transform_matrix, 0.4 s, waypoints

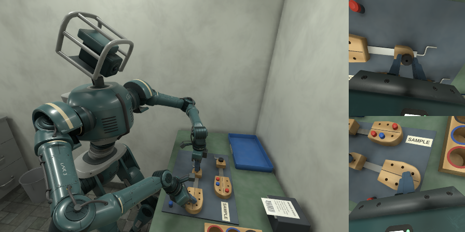R 471 18 52, 44 46 -77, 71 -70 -1, 0. L 413 214 61, 0 0 -100, -17 99 0, 29. Base. Camera 645 -484 678, -43 81 -40, 88 47 0
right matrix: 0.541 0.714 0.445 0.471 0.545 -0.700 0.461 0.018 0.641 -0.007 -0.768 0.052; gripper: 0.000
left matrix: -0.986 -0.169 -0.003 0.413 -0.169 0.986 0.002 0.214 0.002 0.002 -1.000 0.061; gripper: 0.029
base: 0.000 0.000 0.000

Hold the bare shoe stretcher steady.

right matrix: 0.544 0.714 0.441 0.471 0.547 -0.700 0.458 0.018 0.636 -0.008 -0.772 0.048
left matrix: -0.816 0.578 -0.001 0.414 0.578 0.816 0.004 0.214 0.003 0.003 -1.000 0.060; gripper: 0.000
